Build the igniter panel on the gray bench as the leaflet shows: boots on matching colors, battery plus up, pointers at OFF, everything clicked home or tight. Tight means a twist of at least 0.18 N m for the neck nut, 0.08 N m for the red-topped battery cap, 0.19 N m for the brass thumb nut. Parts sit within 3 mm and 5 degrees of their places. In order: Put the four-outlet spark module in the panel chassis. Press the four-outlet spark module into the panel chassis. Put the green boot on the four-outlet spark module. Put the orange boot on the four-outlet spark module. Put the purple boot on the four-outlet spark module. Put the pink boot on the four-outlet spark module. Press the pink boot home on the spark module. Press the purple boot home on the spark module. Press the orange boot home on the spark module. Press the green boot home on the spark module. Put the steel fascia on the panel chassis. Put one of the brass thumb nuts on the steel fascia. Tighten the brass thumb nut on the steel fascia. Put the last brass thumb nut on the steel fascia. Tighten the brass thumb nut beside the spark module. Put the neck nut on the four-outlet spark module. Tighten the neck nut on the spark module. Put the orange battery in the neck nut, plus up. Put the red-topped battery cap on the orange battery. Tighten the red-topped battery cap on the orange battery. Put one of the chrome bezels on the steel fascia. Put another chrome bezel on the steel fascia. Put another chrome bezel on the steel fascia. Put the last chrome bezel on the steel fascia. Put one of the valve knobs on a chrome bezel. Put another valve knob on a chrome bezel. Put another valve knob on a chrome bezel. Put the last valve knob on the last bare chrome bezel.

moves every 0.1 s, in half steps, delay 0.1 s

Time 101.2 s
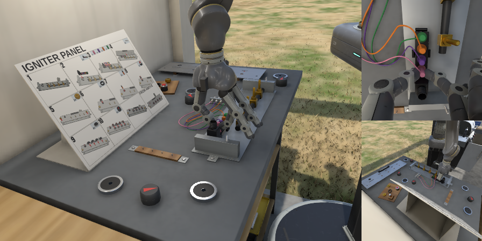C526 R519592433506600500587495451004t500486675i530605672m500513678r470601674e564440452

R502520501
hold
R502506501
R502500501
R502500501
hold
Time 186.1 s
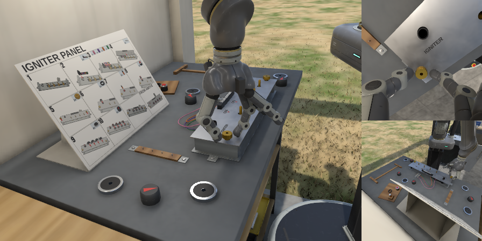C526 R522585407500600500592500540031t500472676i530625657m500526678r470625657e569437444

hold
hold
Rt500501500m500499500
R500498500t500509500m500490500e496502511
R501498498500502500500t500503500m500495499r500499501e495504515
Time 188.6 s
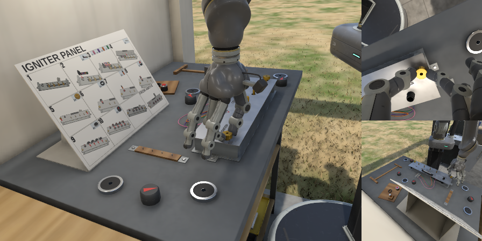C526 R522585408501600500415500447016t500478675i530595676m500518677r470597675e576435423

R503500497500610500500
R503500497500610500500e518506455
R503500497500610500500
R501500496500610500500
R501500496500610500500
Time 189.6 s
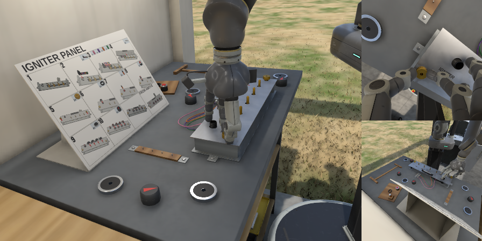C526 R522585408500600500502500600016t500479675i530594676m500518677r470596676e584440400

R499500498501610498500e520532441
R500500500501608498500
R500500500502606501500e524542434
R500500500502608501500
R500500500500610500500
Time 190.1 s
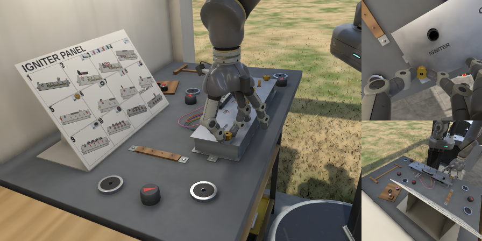C526 R522585407501600500589499546016t500479675i530594676m500518677r470596676e590448384

R500500500500610500500
R500500500502608501500
R500500500502592501500
R502500501500572500500e520560454
R502500501500542500500
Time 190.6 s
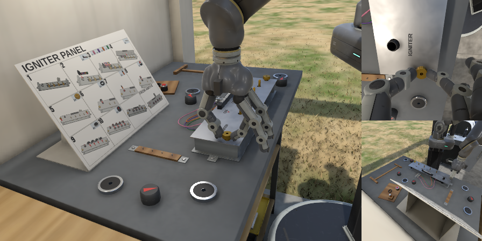C526 R522585407500600500586500449016t500479675i530594676m500518677r470596676e595462370

hold
hold
Rt500522490m500469485r500499501e504510493
R502500501500496500500t500508497m500487496r500499500e506518487
R502500501500492500500t500499500m500501500r500500499e505516489
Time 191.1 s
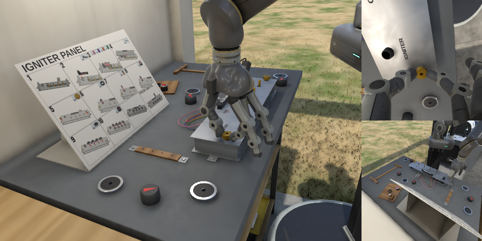C526 R522585407500600500575500434016t500479675i530594676m500518677r470596676e598469365

R502500501500486500500t500498500m500502500r500501500e501508496
R499500502500466500500t500498500m500503500r500501500
R499502502500444500500t500497500m500503500e489464524
R500500500500418500500t500497500m500503500
R500498500500398500500
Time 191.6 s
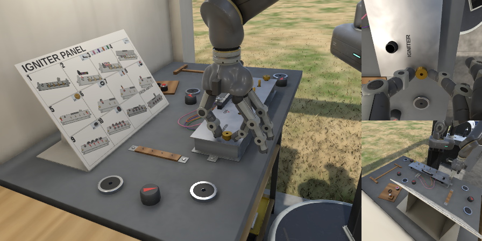C526 R522585407501600500590500456024t500475676i530594676m500522678r470596676e597467366

R500498500500392500500i500509496m500502500r500508496
R500500500498392499500i500519490m500502500r500517491
R500500500498392499500t500499500i500520489m500502500r500519488
R499498502500390500500i500516489m500502500r500516489
R500498500500390500500i500512491r500513490
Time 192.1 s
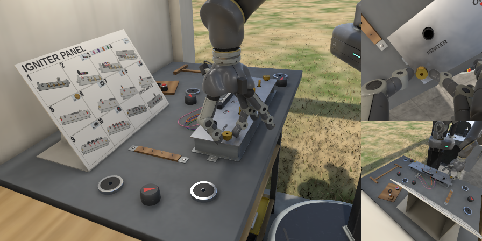C526 R522586407501600500584499554029t500472676i530611668m500525678r470610668e592453379

R500498500500392500500i500509493r500510492
R500498500498392499500i500507494
R502500501498392499500
R500500500500392500500
R500500500500392500500
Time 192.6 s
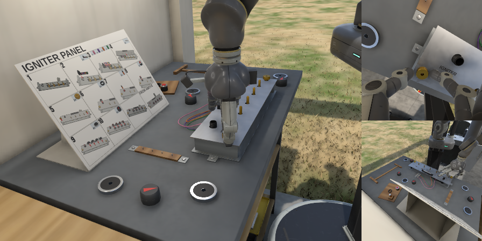C526 R522585407500600500493500600031t500472676i530624658m500526678r470624658e586442394

R500498500498392499500
R501498502498392499500r500501500
R502500501500392500500
R500500500500392500500
R500500500500392500500
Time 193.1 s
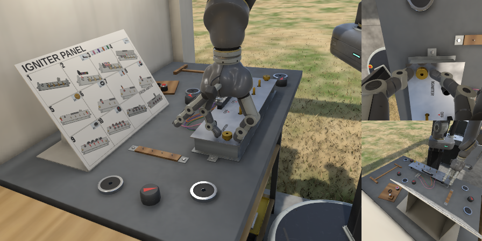C526 R522585407500600500410500543031t500472676i530625657m500526678r470625657e581437407

R499500502501392498500e485494535
R500498500499392498500
R500498500498392499500
R499500502500392500500
R502500501500392500500
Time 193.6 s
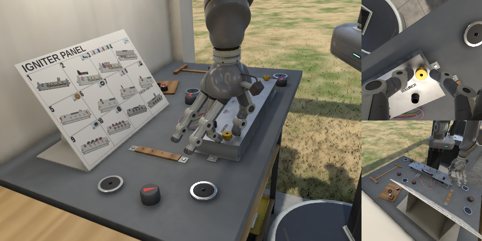C526 R522585407500600500419500442031t500472676i530625657m500526678r470625657e577435419

R501500498500392500500e488498532
R499500502500392500500
R499500502498392499500
R500500500498392499500
R500500500500392500500e489502530
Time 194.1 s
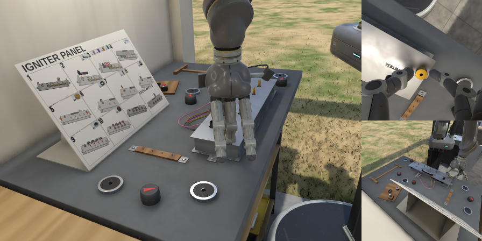C526 R522585407500600500511500401031t500472676i530625657m500526678r470625657e574435429

R500500500500392500500
R500500500500392500500
R499500502500392500500
R500500500500392500500
R500500500500394500500
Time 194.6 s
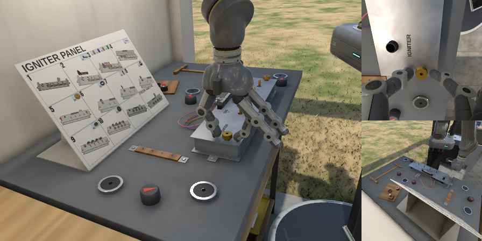C526 R522585407500600500592500461031t500472676i530625657m500526678r470625657e570436439

R500500500500410500500e490506524
R500500500500432500500
R500500500500464500500
R500500500
R500500500500500500500
